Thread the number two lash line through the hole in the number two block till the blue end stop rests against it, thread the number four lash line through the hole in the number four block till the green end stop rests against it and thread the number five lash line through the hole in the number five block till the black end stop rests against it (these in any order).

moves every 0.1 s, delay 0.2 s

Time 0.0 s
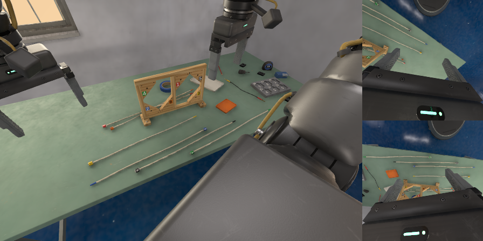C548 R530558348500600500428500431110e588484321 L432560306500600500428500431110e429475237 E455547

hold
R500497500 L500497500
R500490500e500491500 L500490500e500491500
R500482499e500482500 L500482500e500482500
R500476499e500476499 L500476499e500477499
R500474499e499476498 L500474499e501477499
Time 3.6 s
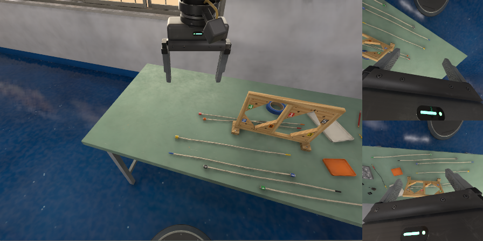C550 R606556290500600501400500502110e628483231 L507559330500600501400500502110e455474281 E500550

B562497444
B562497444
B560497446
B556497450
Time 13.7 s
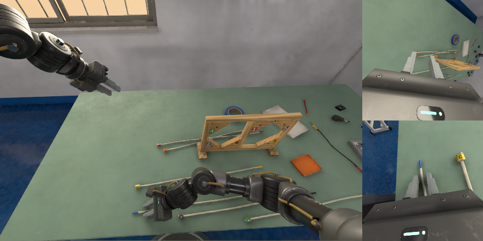C551 R462680280430570490486500599007e574632282 L438596365540585534591458498033e368521297 E500550

hold
hold
hold
R499499503499502500500
R499497506498504500500
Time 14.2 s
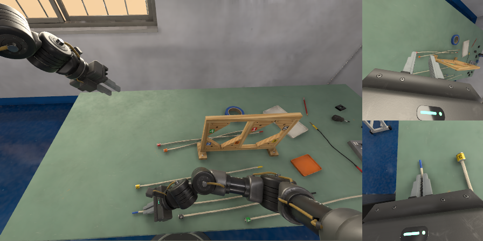C551 R462680280430571490486500599004e574632282 L438596365540585534591458498033e368521297 E500550

R498494510497507501500
R498492513495510501500
R497490516493513502500
R497487520492515502500
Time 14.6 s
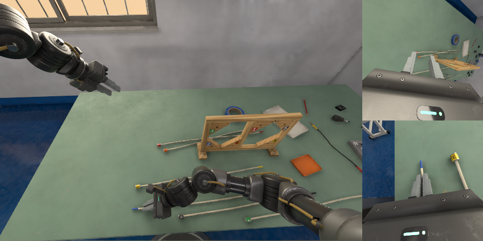C551 R462678283429570493493503600004e574632282 L438596365540585534591458498033e368521297 E500550

R497487520492515502500
R497487521492515502500
R496487521492516503500
R496487521493516504500
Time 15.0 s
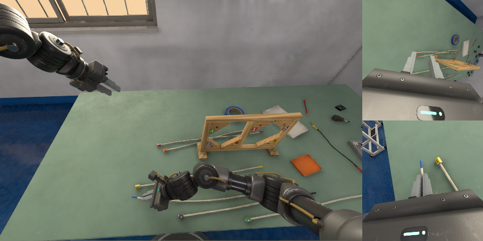C551 R460673292426567500514515598004e574632282 L438596365540585534591458498033e368521297 E500550

R497487521493516504500
R497487521493516505500
R497488520493515505500
R497488520494515505500
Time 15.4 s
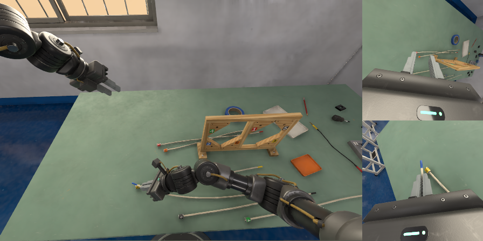C551 R459668301424564511535527589004e574633280 L438596365540585534591458498033e368521297 E500550

R497488520495514505500
R498490516495512504500
R499493511496509503500
R499496506498505501500
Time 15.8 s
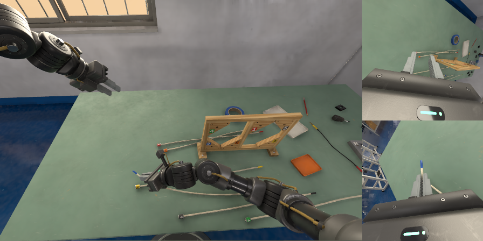C551 R458662310423559523552539576004e573635277 L438596365540585534591458498033e368521297 E500550

R500498503
R500499502500501500500
hold
hold
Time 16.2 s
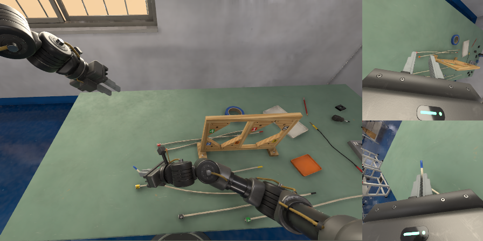C551 R458661312423559525555541573004e572635277 L438596365540585534591458498033e368521297 E500550

hold
hold
B500500494
B500500483
B500500470
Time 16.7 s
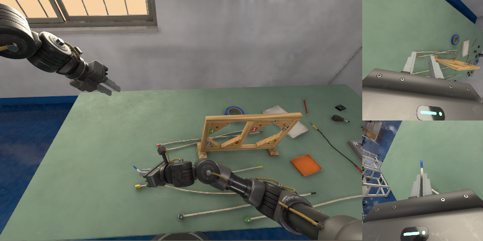C551 R458661312423559525555541572004e572635277 L438596365540585534591458498033e368521297 E500550

R502500500 L503500501 B500500459
B500500448
R502500500 B500500438
L502500500 B500500432
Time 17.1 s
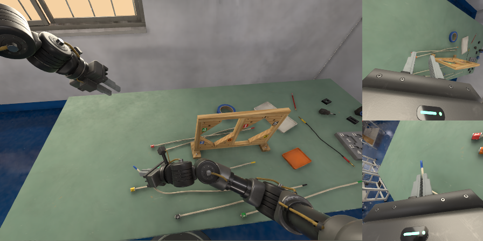C551 R458661312423559525555541572004e574636275 L438596365540585534591458498033e370521300 E500550

R501499500 B500500428
B500500424
B500500422
R501500500 B500500423
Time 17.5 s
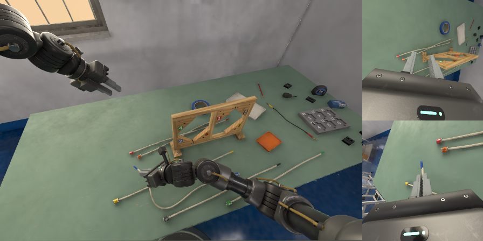C551 R458661312423559525555541572004e573635276 L438596365540585534591458498033e369521298 E500550

B500500425
B501500431
B501500437
B500500445
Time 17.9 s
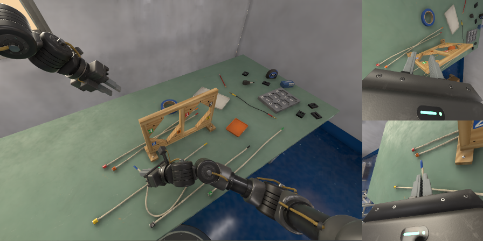C551 R458661312423559525555541572004e572635276 L438596365540585534591458498033e368521297 E500550

B500500455
R499500499 L499499498 B500500466
B500500477
R498500499 L498500499 B500500489
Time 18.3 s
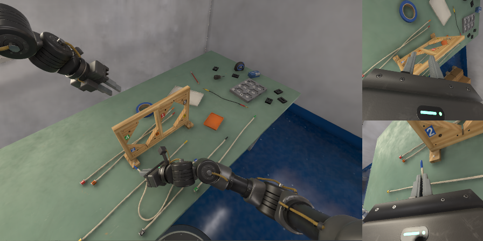C551 R458661312423559525555541572004e572635276 L438596365540585534591458499033e368521297 E500550

L497500499
hold
hold
hold
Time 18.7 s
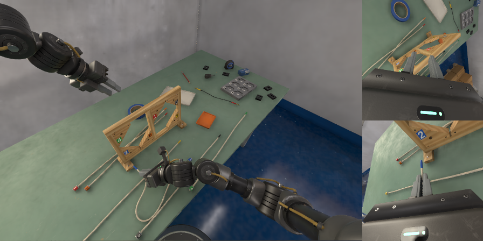C551 R458661312423559525555541572004e572635276 L438596365540585534591458498033e368521297 E500550

hold
R500500503500501501500 L500506499498499500500
R498501506499503501500 L497513497496498499500
R497503511498505502500 L495525495493496498500
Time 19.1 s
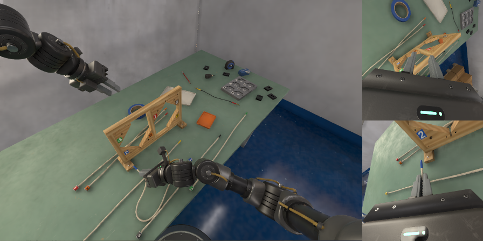C551 R458661312423558526555541572004e572636276 L438596365540585534591458499033e368522297 E500550

R496504515497507503500 L493535492489494497497
R495504518497508504500 L492544490486492496500
R495504517497508504500 L492550489485491496500e500525509
R497503513498507503500 L492552489485491495500e501527509
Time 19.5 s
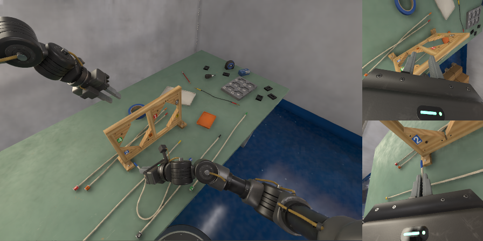C551 R457662317423557529559545567004e571636276 L436606363540587527590456508033e368526299 E500550

R499502508499505502500 L492551489485491494500e502530509
R499500504 L492550489486491493500e500534506
L492551489486491492500e498536504
R500500500 L492551489487491491500e499536503
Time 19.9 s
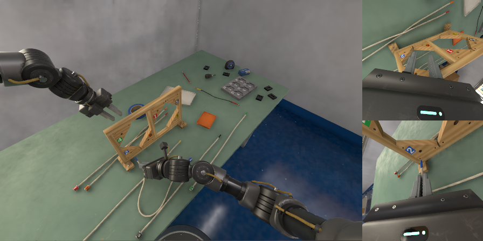C551 R455663322424554535563550560004e568637274 L432627358544589512584454530030e368538303 E500550

L493549490487491490500
L494544490489492491500
L494538491491494493500
L496527494493496495500
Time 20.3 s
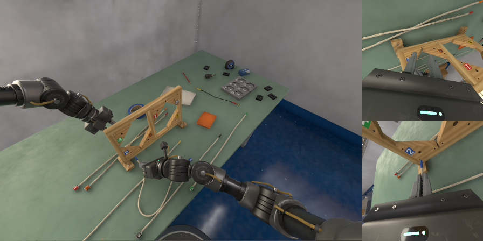C551 R455663322424554535563550560004e568637274 L429649354554584501573453550030e369553305 E500550

L498517497496497497500
L499507499498498498500
hold
L500500500
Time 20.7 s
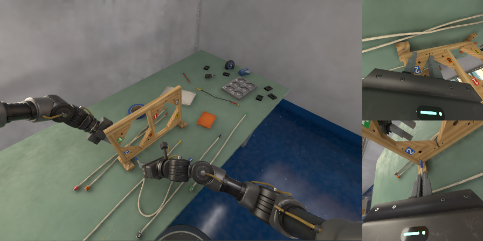C551 R455663322424554535563550560004e568637274 L427662351561579496565453560030e370564305 E500550

hold
hold
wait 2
L501499500
hold
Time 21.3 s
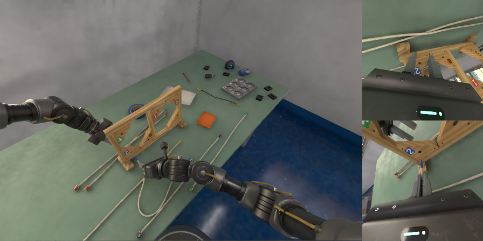C551 R455663322424554535563550560004e568637274 L427662351562579495564453561030e370565305 E500550

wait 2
R499499503500498500500
R497499507499496500500
R495499510499494499500
R494500511499493499500
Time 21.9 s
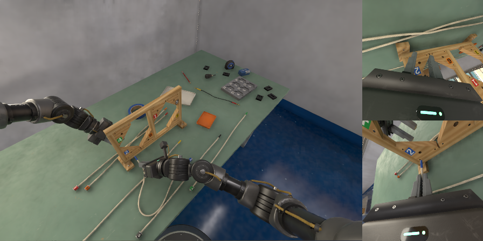C551 R455663323423554534562550561004e568637275 L427662351562579496564453561030e370565305 E500550

R494500510499495499500
R494499507 L500500500
R494499506500499500500
R495499506
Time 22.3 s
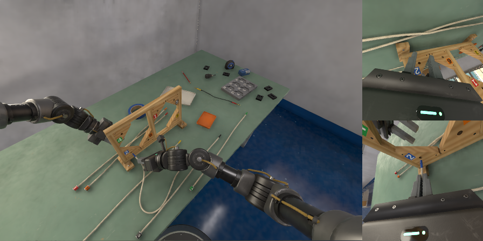C551 R452663328421556527558550565004e565633282 L427662351562579495564453561030e370565305 E500550

R496500505
R496500504
hold
hold
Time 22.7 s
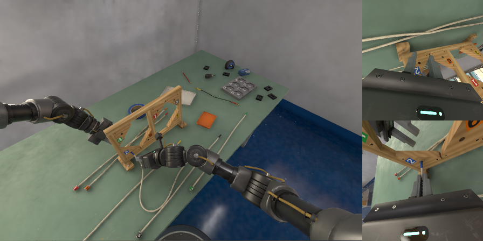C551 R450663330421556526557550565004e563632284 L427662351562579496564453561030e370565305 E500550

hold
hold
hold
hold
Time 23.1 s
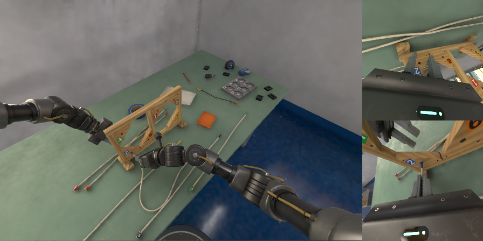C551 R450663330421556526557550565004e562631285 L427662351562579495564453561030e370565305 E500550

R498500502
R496500504
R493500507
R492500509
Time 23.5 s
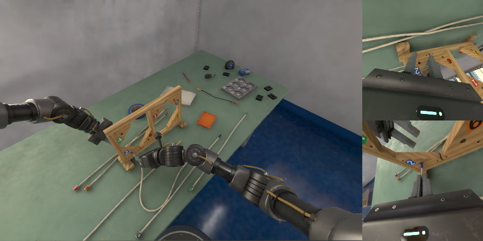C551 R449663331421556526557550565004e561631285 L427662351562579495564453561030e370565305 E500550

R490500510
R491500509
R493500507
R495499506501501500500
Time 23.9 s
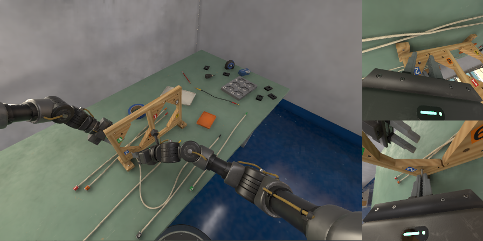C551 R445663335421556526557550565004e556629288 L427662351562579495564453561030e370565305 E500550

hold
hold
hold
hold
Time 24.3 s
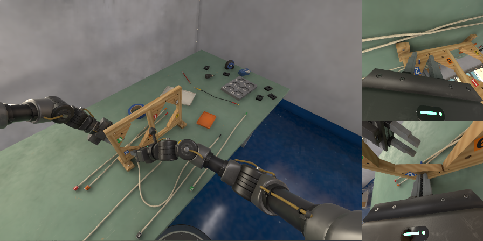C551 R444663337421555527558550565004e555628288 L427662351562579496564453561030e370565305 E500550

hold
hold
L504502498
L508504495500500500496
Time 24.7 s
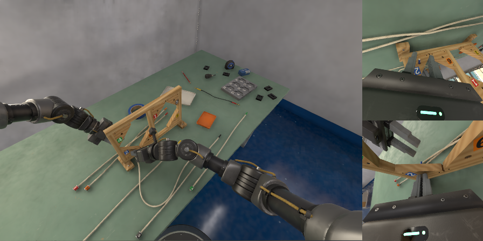C551 R444663337421555527558550565004e555628288 L427662351562579495564453561030e370565305 E500550

L514507493
L517509491
L516510491501500501500
L514508492
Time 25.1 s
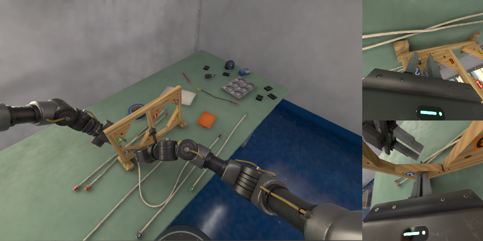C551 R444663337421555527558550565004e555628288 L431664349562579496564453561026e370566305 E500550

L510505495500500500500
L506503497
R500500500
L501500499
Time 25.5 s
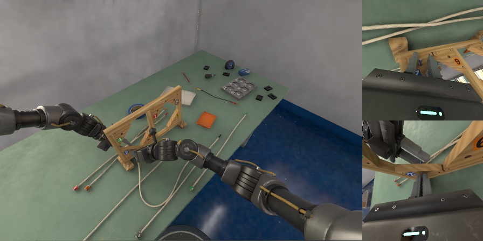C551 R444663337421555527558550565004e555628288 L436667346561579496564453561026e371569305 E500550

L500500499500500500474
L500500500
hold
hold
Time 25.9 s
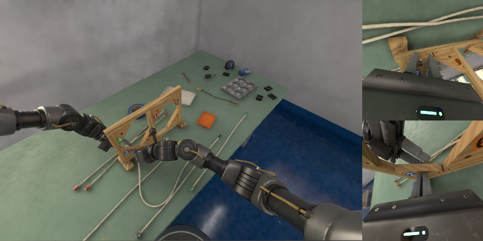C551 R444663337421555527558550565004e555628288 L437668346561579496564453561026e371569305 E500550

hold
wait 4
R500500500500500500520
hold
hold
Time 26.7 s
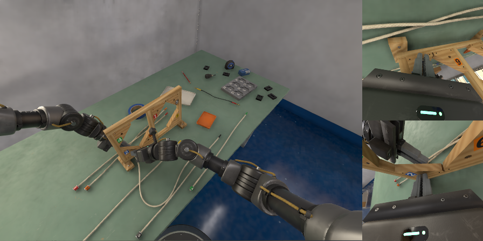C551 R444663337421555527558550565004e555628288 L437668346561579496564453561005e372569305 E500550

hold
hold
R501499499
R503497498
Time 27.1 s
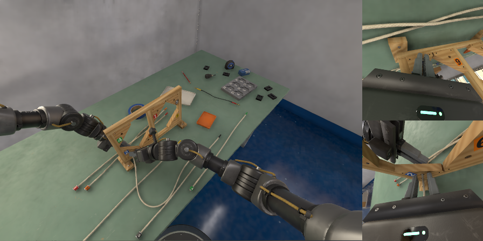C551 R444663337421555527558550565024e555628288 L437668346561579496564453561005e372569305 E500550

R508494496 L499500501
R513491494500500500503 L498500502
R519489494500502500500 L494500506
R525489496500504499504e521506492 L490499510
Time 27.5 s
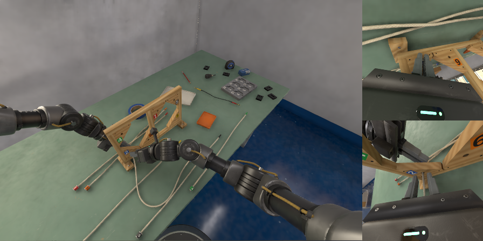C551 R446661336422556527558550565024e557629288 L436668346561579496564453561005e372569305 E500550

R529492500501508497500 L484498515500499500500
R532496506502512496500 L479498517500497501500
R533500511503515496500 L475496514499494503500
R535503513503516495504 L472493511498491504500
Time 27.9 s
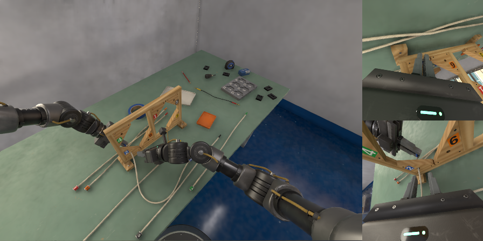C551 R457658335426557535565547560028e565631285 L431667351561579496564453561005e372569306 E500550

R535503514503517494500 L470489507498487505500
R535503515502518494500 L468487504497484507500
R536504514502518494500 L466487500497483507500e482482486
R536504514502518495500 L465487498496483507500e483483484
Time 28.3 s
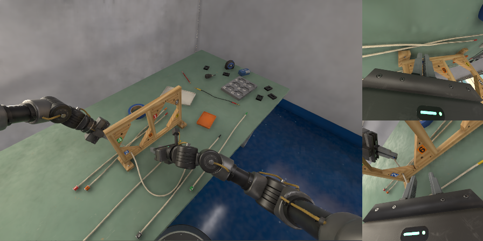C551 R474659341444561555583539541032e575634279 L417663356555584505554460574005e367565302 E500550

R536504514501518494500 L463488494495484507500e483487482
R535503513501517494500 L460489489495485507500e482488480
R536504513501517494500 L457490484495485507500e481487478
R536503513500518494500 L456491480494485506500
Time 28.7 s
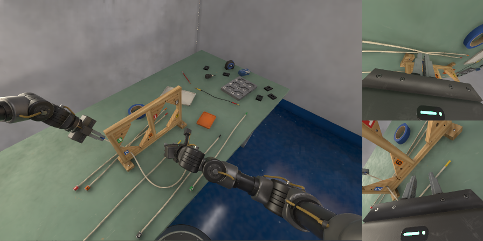C551 R487660346462564567592532522032e578634278 L403659354545589511540469586005e361560297 E500550

R537503513500518493500 L456491479493485506500
R537503513499518493500 L456491479493485506500
R536503514499518494500 L457494477494487506500
R536503513499518494500 L458496475494489505500
